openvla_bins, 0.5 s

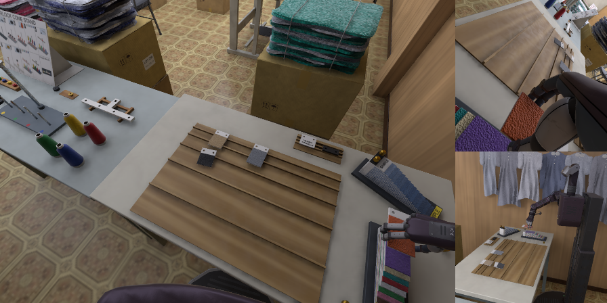R 417 217 494, 6 54 84, -89 -36 29, 54, tips 13 7 105, 20 73 106, 5 74 105, -8 35 47, -18 35 43. Base. Head 15 54. Camera 1437, 0 -58 -81

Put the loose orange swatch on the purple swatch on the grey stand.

136 140 131 128 128 128 125 128 128 128 128 128 128 128 128 128 128 128 128 128 128 128 128 128 128 128 128
